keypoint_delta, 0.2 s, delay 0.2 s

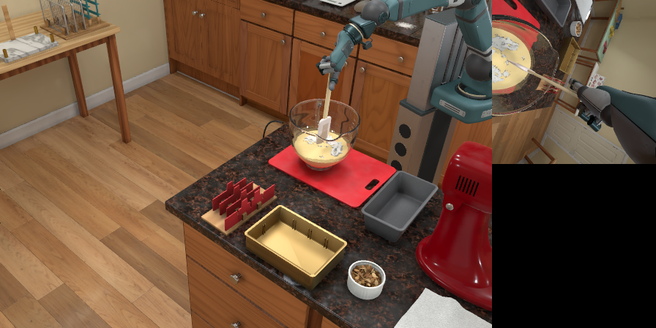R 201 665 1351, -80 55 25, -14 23 -96, 0, tips 66 95 79, 23 46 58, 5 45 53. Base. Camera 1915, 1 60 80, 100 -1 0

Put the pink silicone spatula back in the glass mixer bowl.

R497508519496490504496491504t498501500i500502498m500503500 B500500500
